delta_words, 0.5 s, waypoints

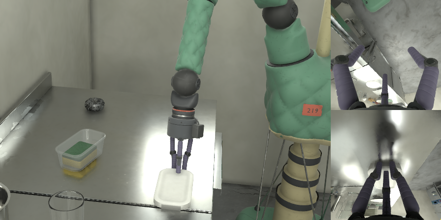R 70 715 1149, -3 96 -26, 92 13 38, 21. L 491 415 1136, 0 100 0, 99 0 -12, 102. Camera 1557, 2 42 91, 100 -4 0

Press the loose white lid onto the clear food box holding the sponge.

R left 2 up 31 away 2 tipaway 0 close 10 L right 0 tipaway 0
